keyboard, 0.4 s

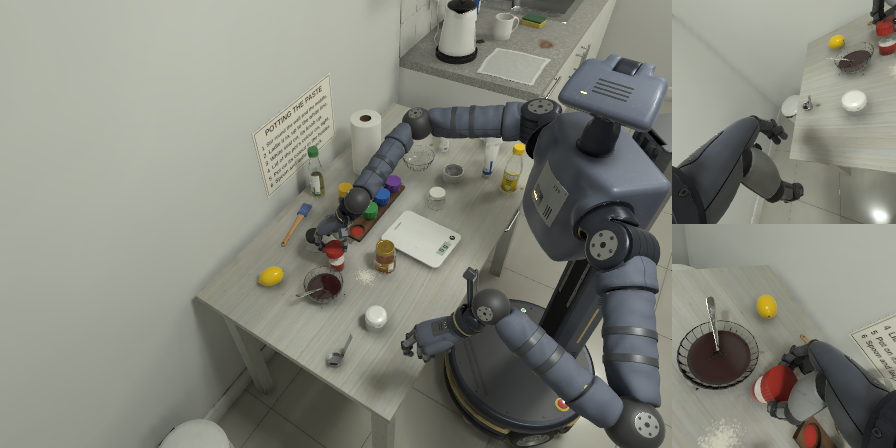R -89 1112 931, 12 99 -3, -96 12 26, 49, tips 15 13 125, 24 77 125, 6 78 125, -10 42 56, -22 42 51. L 143 1005 523, 0 100 0, 100 0 -1, 70, tips 15 -4 124, 24 -89 125, 6 -89 126, -10 -40 66, -21 -39 60. Base. Camera 1957, -5 73 68, 100 7 0

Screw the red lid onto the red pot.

R> a2 f29 w2 k1 l4 x14
